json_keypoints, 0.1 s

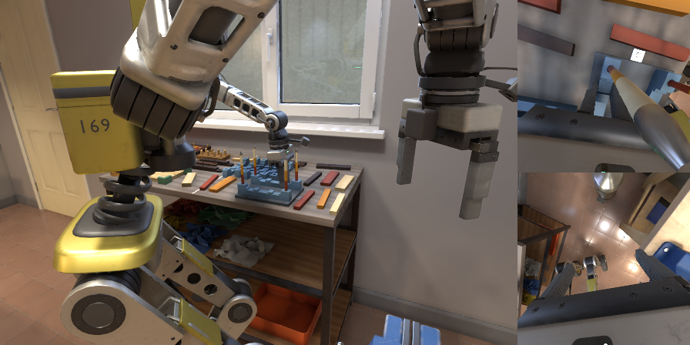R 398 -284 231, 0 0 -100, 0 -100 0, 110. L 364 308 30, 11 -9 -99, -63 -78 0, 24. Base. Camera 86 -614 402, 19 93 -33, 98 -21 -4
{"right": {"points": [398.1, -284.1, 351.3, 398.1, -219.1, 231.3, 398.1, -349.1, 231.3]}, "left": {"points": [351.0, 319.0, 148.4, 350.1, 291.4, 29.6, 377.6, 325.2, 29.5]}, "base": [0.0, 0.0, 0.000]}

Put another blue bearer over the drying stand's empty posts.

{"right": {"points": [398.0, -284.1, 351.3, 398.0, -219.1, 231.3, 398.0, -349.1, 231.3]}, "left": {"points": [350.9, 319.1, 149.2, 345.3, 285.5, 30.5, 382.4, 331.2, 30.4]}, "base": [-0.3, -0.1, 0.000]}
